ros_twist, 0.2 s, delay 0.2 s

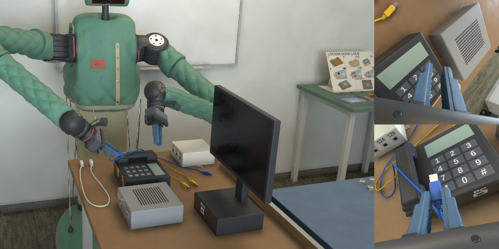R 750 -31 129, -12 76 -64, 98 -1 -20, 15. L 777 127 177, 63 -5 -77, 61 -58 54, 14. Base. Camera 2467 -238 828, -91 26 -32, 25 97 5

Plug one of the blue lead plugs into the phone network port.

right_twist: {linear: {x: -0.026, y: -0.094, z: -0.090}, angular: {x: -0.12, y: -0.32, z: 0.23}}
right_gripper: {position: 0.000}
left_twist: {linear: {x: 0.043, y: 0.005, z: -0.101}, angular: {x: 0.20, y: 0.09, z: -0.05}}
left_gripper: {position: 0.014}
cmd_vel: {linear: {x: 0.000, y: 0.000}, angular: {z: 0.00}}
